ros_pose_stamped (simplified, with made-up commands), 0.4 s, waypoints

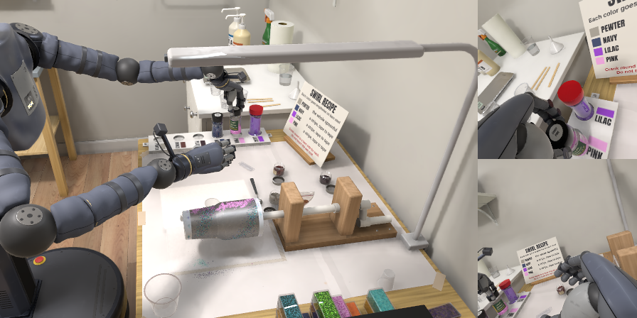R 607 -140 212, 27 87 -41, 95 -17 27, 61, tips 15 9 125, 21 85 125, 3 85 126, -13 86 121, -27 87 109. L 740 237 127, 7 -8 -99, -65 -76 1, 34, tips 16 -22 124, 24 -70 125, 5 -71 126, -10 -43 56, -22 -42 51. Base. Camera 479 -1081 811, 17 81 -56, 98 -19 3
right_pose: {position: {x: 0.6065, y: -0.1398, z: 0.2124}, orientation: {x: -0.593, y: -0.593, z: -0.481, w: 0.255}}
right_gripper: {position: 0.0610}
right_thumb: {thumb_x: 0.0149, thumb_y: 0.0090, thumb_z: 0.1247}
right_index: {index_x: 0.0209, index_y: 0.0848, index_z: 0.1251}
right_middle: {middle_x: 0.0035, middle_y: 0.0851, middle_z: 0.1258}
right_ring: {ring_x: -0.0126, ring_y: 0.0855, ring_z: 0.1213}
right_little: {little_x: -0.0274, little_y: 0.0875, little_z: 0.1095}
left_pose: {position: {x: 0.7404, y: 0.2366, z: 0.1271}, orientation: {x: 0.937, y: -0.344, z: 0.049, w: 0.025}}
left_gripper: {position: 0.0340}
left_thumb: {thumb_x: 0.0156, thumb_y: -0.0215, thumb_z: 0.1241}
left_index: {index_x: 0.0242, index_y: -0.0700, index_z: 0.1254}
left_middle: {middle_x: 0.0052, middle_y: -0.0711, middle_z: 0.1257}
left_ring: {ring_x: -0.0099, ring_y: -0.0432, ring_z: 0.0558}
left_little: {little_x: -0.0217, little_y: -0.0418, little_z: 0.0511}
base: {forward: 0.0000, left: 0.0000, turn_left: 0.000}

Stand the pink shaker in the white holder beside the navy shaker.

right_pose: {position: {x: 0.6066, y: -0.1399, z: 0.2127}, orientation: {x: -0.598, y: -0.590, z: -0.479, w: 0.254}}
right_gripper: {position: 0.0609}
right_thumb: {thumb_x: 0.0150, thumb_y: 0.0090, thumb_z: 0.1247}
right_index: {index_x: 0.0208, index_y: 0.0852, index_z: 0.1260}
right_middle: {middle_x: 0.0035, middle_y: 0.0853, middle_z: 0.1258}
right_ring: {ring_x: -0.0126, ring_y: 0.0857, ring_z: 0.1213}
right_little: {little_x: -0.0273, little_y: 0.0875, little_z: 0.1095}
left_pose: {position: {x: 0.7489, y: 0.2565, z: 0.1208}, orientation: {x: 0.952, y: -0.303, z: 0.035, w: 0.013}}
left_gripper: {position: 0.0191}
left_thumb: {thumb_x: 0.0176, thumb_y: -0.0475, thumb_z: 0.1161}
left_index: {index_x: 0.0222, index_y: -0.0560, index_z: 0.1214}
left_middle: {middle_x: 0.0062, middle_y: -0.0571, middle_z: 0.1207}
left_ring: {ring_x: -0.0101, ring_y: -0.0435, ring_z: 0.0556}
left_little: {little_x: -0.0211, little_y: -0.0409, little_z: 0.0519}
base: {forward: 0.0000, left: 0.0000, turn_left: -0.001}
